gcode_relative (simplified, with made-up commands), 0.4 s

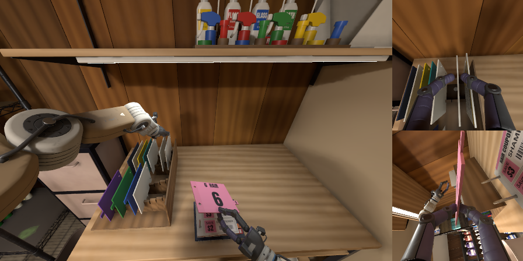R 346 -104 994, 77 64 3, -23 32 -92, 0, tips 0 -7 145, 0 7 146. L 706 168 1096, 72 -1 -70, 0 -100 1, 11, tips 0 14 145, 0 -14 146. Base. Head -2 32. Camera 107 -6 1501, 85 -3 -53, -3 -100 0

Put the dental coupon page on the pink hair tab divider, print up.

T1 G91 G1 X-12.6 Y-5.0 Z-61.9 A-16.8 B-11.0 C-7.9 S0.0
T2 G91 G1 X0.0 Y1.8 Z-5.7 A0.3 B-0.1 C0.1 S10.7
